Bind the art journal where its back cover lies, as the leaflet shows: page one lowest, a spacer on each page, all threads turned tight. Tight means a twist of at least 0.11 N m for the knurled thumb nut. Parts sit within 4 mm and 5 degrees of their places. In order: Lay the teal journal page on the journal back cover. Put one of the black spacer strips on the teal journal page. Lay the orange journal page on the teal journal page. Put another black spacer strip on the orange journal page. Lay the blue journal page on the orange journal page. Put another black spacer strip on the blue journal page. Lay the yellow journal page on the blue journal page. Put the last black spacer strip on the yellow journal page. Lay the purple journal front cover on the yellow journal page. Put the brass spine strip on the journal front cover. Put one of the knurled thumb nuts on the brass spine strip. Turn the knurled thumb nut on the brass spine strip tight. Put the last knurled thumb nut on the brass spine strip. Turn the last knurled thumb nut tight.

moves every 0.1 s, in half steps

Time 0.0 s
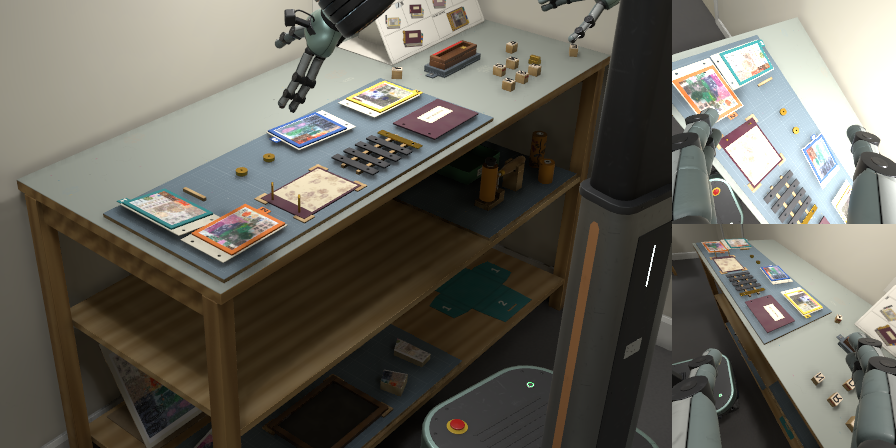C532 R625701779416552485472482594126t500425646i512574647m488574647e716632732 L478685665442577525486460591126t500575645i512426647m488426647e506616575

R500498498 L500498498
B500502503
B502508510
R500498498 B503517521
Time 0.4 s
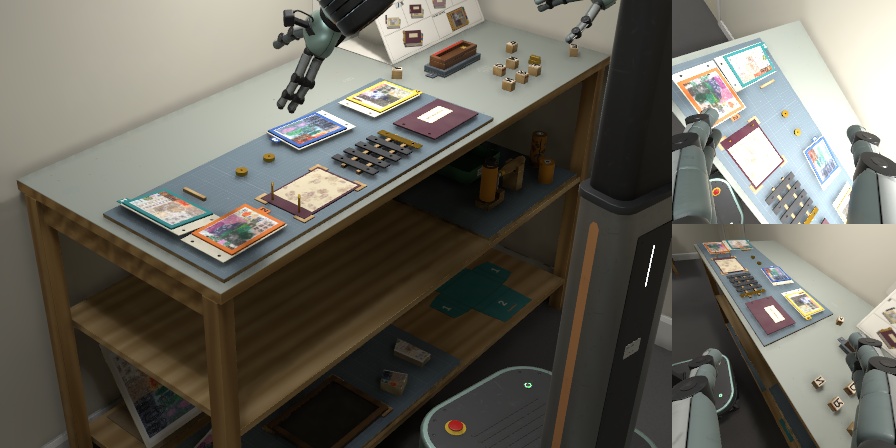C532 R622702779416552484471482594126t500425646i512574647m488574647e714632733 L477685662441577524485460590126t500575645i512426647m488426647e506616573

L497502495 B504526533
B505535544
B507543553
B507550561
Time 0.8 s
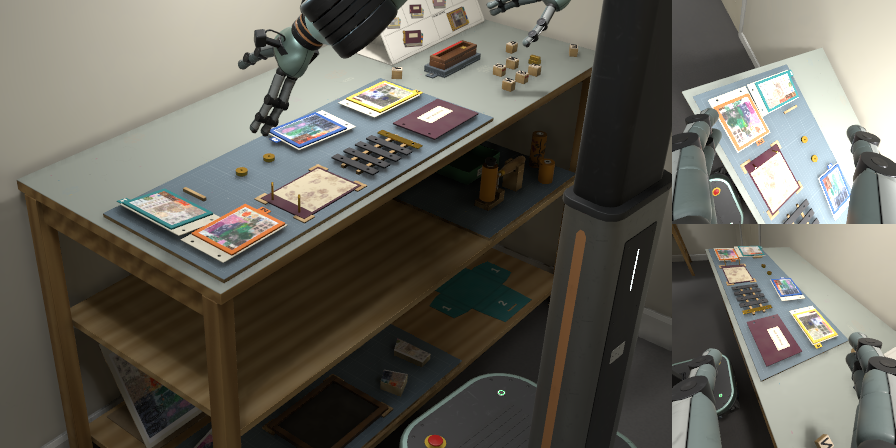C532 R592701770419552473459482589126t500425646i512574647m488574647e693632737 L463685636439577516473460588126t500575645i512426647m488426647e504616554

B507556569
B508559574
B508564581
B508567584
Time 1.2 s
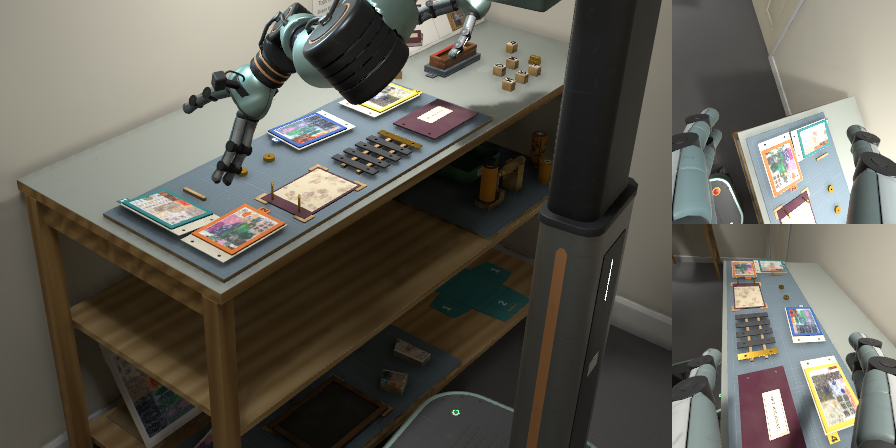C532 R546702749427552456440482578126t500425646i512574647m488574647e653632738 L449685590437577502455460580126t500575645i512426647m488426647e507616520

B507568585
B508567584
B508565582
B508565582
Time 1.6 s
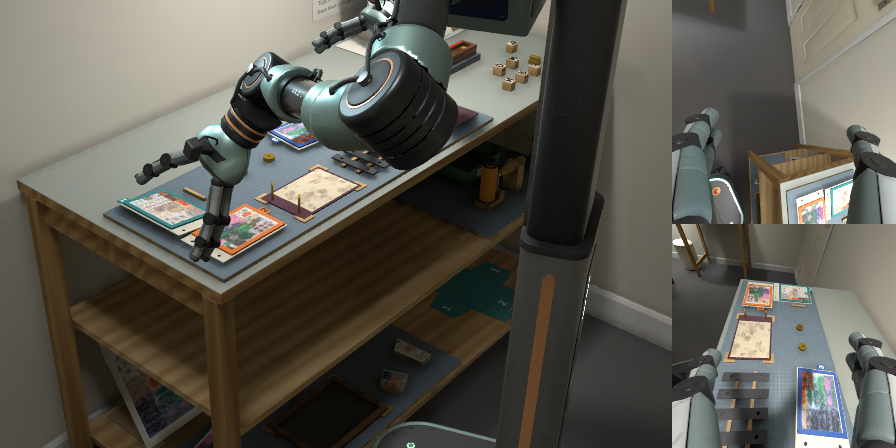C532 R501701713439553440423482562126t500425646i512574647m488574647e608631729 L445685537438577488437460567126t500575645i512426647m488426647e518616483

B507561576
B507555569
B507550563
B506542554
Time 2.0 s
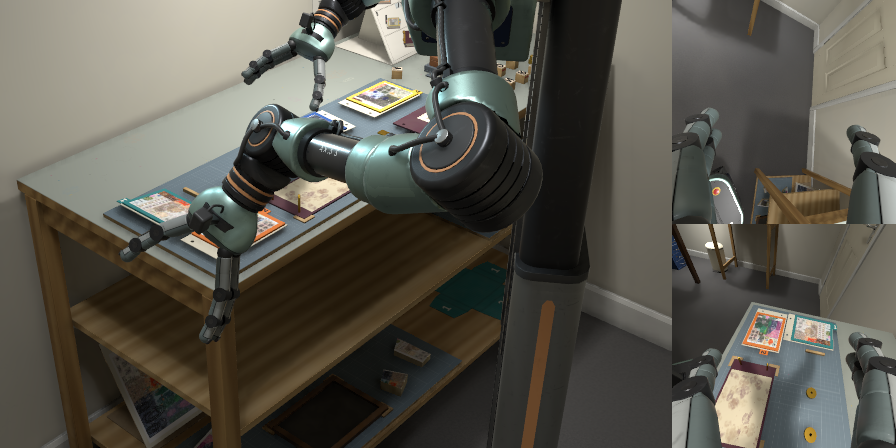C532 R473701678452553430413482546126t500425646i512574647m488574647e573631713 L452686493441578476425460553126t500575645i512426647m488426647e535616453

B505535545
B504527534
B503519524
B502510512
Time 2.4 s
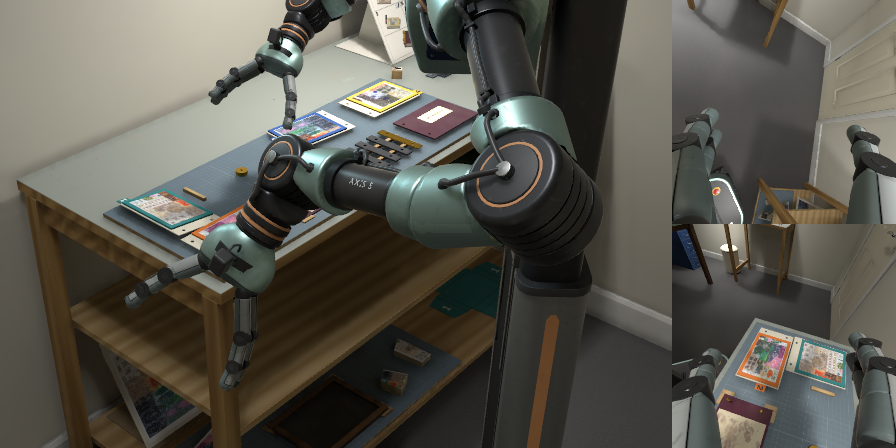C532 R462701660459553426409482538126t500425646i512574647m488574647e557632702 L458685474444577471421460546126t500575645i512426647m488426647e546616440

hold
hold
hold
hold
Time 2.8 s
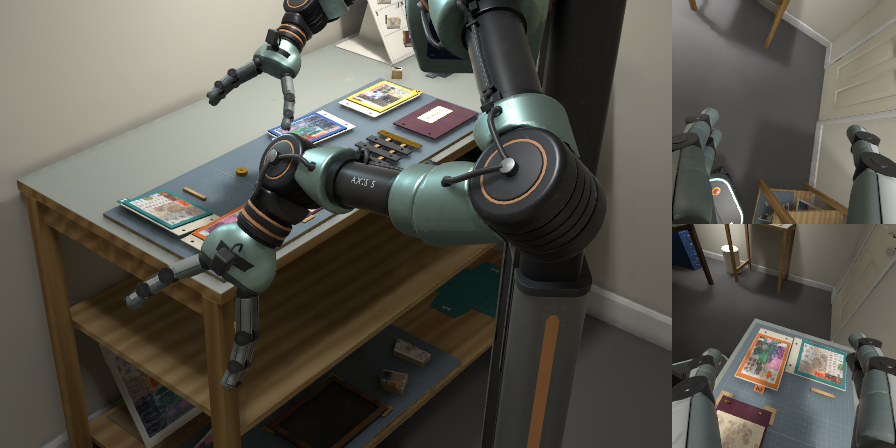C532 R462702660459552426409482538126t500425646i512574647m488574647e556632701 L458685475444577470421460546126t500575645i512426647m488426647e546616439

hold
hold
R501508496505502497500t500501500
R498520498511506493500t500506502i500496501m500496501
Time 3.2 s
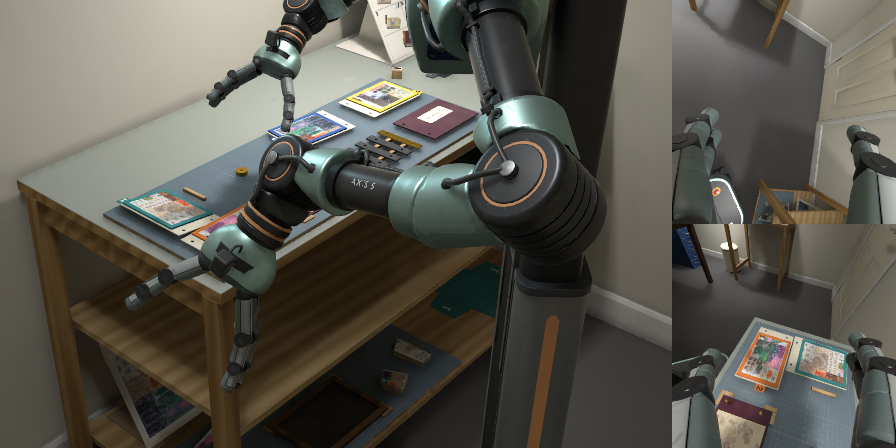C532 R462703660459555427409483538126t500426646i512574647m488574647e556632701 L458685474444577471421460546126t500575645i512426647m488426647e546616439

R495534495520514489500t500502500i500498500m500498500
R493542493526520483500t500506502i500495502m500495502
R491548491531522482500t500498499i500501499m500501499
R487546490532526484500
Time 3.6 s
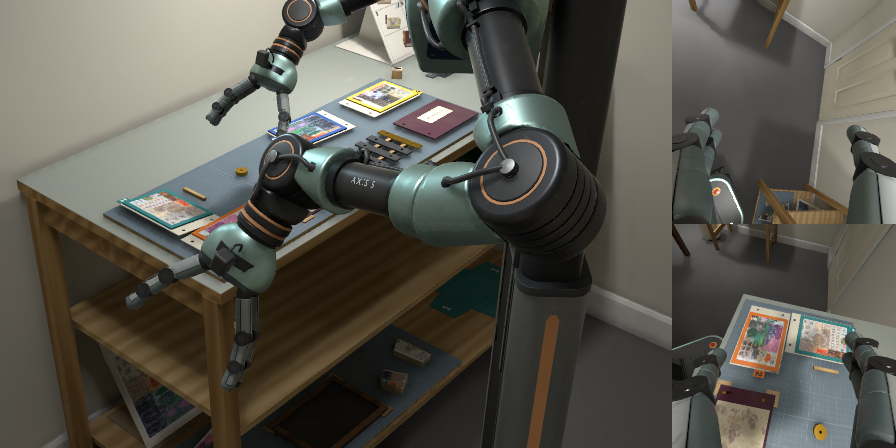C532 R460712659457571444413485547124t500429647i512570647m488570647e557637697 L458685474444577471421460546126t500575645i512426647m488426647e546616439

R485544490532530486500i500502499m500502499
R485544490532534488500
R485544492532534488500
R485542492530536490500
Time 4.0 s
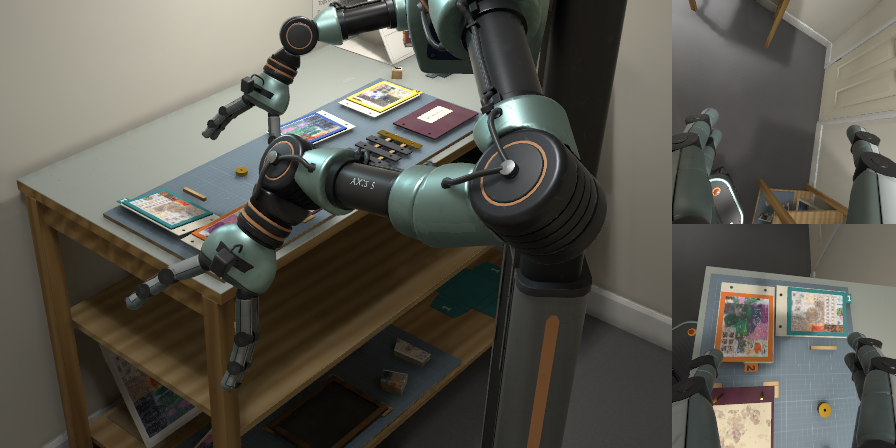C532 R456722657454584471424480562126t500427646i512572647m488572647e560651684 L458685474444577471421460546126t500575645i512426647m488426647e546616439

R479544489527546494500
R472544486523558497500
R466544483520566501500
R459530478499576504500
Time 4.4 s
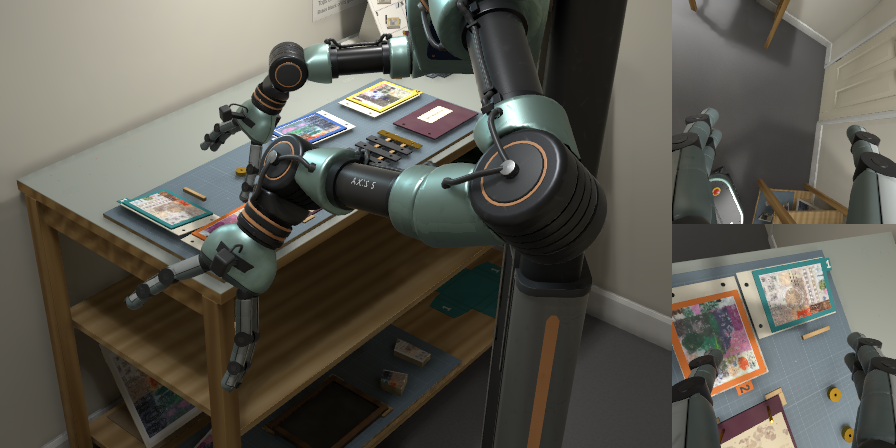C532 R450731655451587503455472585126t500427646i512572647m488572647e558665658 L458685474444577471421460546126t500575645i512426647m488426647e546616439

R449516475475586509500
R442504478453588502500
R442502482439584490500
R443498486439580472500
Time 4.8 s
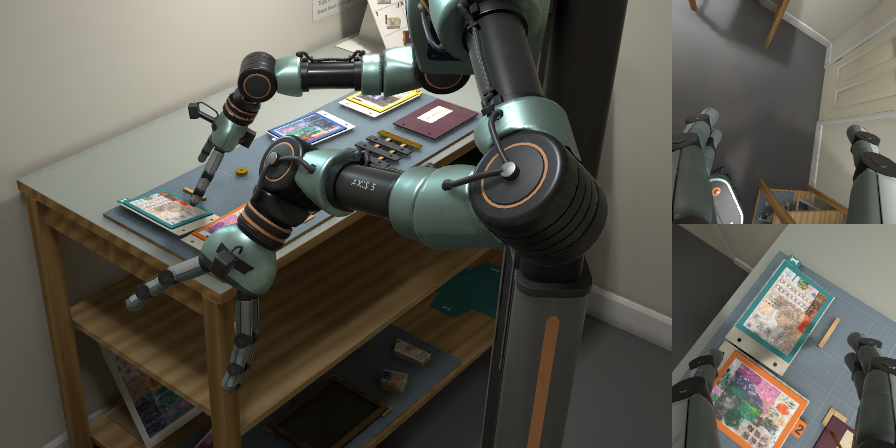C532 R438732650455589502512504599126t500427646i512572647m488572647e546670647 L458685474444577471421460546126t500575645i512426647m488426647e546616439

R445500486446578454500
R450506485463572446500
R460516484481560445500
R473520488494542457500
